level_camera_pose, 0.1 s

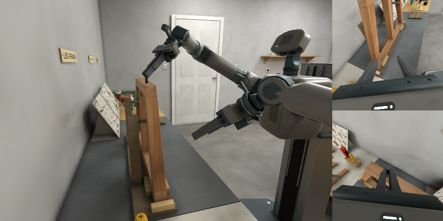R -84 46 781, -59 65 -48, -63 0 77, 10. L 125 234 573, -56 64 52, 71 5 70, 72. Base. Camera 514, 0 26 97, 100 1 0
R479511445441565452437500577010 L531559393444564552571505570072 B500500500

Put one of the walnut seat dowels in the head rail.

R479514445441565452437500577000
